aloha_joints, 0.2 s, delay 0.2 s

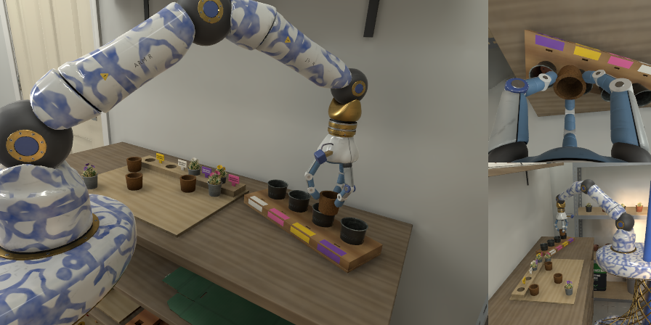R joints 32 48 -9 69 8 64 -94, 519 -352 128, -1 1 -100, 61 79 0, 46, tips 0 -31 146, 27 15 146, -27 16 146. Torso joints 594. Base. Camera -167 -523 435, 81 49 -33, 53 -84 5
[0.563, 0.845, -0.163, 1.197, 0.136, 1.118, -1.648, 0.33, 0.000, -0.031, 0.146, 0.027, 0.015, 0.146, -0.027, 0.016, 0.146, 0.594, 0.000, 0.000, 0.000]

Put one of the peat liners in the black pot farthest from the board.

[0.651, 0.994, -0.157, 0.909, 0.136, 1.246, -1.694, 0.22, 0.000, -0.025, 0.145, 0.021, 0.012, 0.144, -0.021, 0.013, 0.144, 0.594, 0.000, 0.000, 0.000]
